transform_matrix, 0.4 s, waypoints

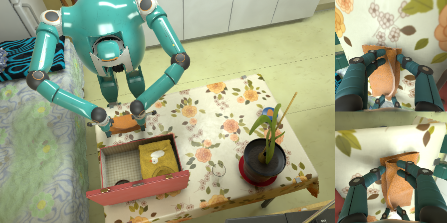R 426 -80 31, -25 0 -97, -97 0 25, 24, tips 0 -21 146, 12 20 147, -12 20 147. L 426 99 30, -24 0 -97, 97 0 -24, 24, tips 0 21 146, 12 -20 147, -12 -20 147. Base. Camera 1206 162 1290, -55 6 -84, 18 98 -5
right matrix: 0.004 -0.969 -0.248 0.426 -1.000 -0.004 -0.002 -0.080 0.001 0.248 -0.969 0.031; gripper: 0.024; thumb: 0.000 -0.021 0.146; index: 0.012 0.020 0.147; middle: -0.012 0.020 0.147
left matrix: -0.002 0.970 -0.243 0.426 1.000 0.003 0.002 0.099 0.003 -0.243 -0.970 0.030; gripper: 0.024; thumb: 0.000 0.021 0.146; index: 0.012 -0.020 0.147; middle: -0.012 -0.020 0.147
base: 0.000 0.000 0.000

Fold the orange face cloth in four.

right matrix: 0.005 -0.999 -0.046 0.434 -1.000 -0.005 -0.004 -0.080 0.003 0.046 -0.999 0.032; thumb: 0.000 -0.022 0.146
left matrix: -0.003 0.999 -0.041 0.434 1.000 0.003 0.003 0.099 0.003 -0.041 -0.999 0.032; index: 0.012 -0.019 0.147
